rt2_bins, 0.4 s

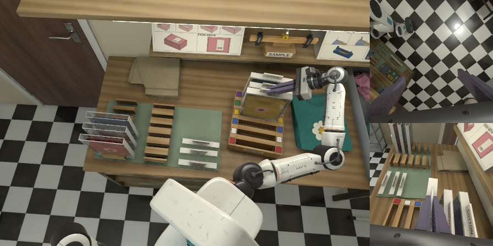R 197 -631 326, 64 36 -68, 49 -87 0, 5. L 260 528 332, 8 -6 -100, -6 100 -6, 128. Base. Camera 109 22 1253, 26 -29 -92, -74 -67 -1

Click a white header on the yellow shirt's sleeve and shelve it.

0 117 121 98 133 118 128 255 128 128 128 128 128 128 0 128 128 128
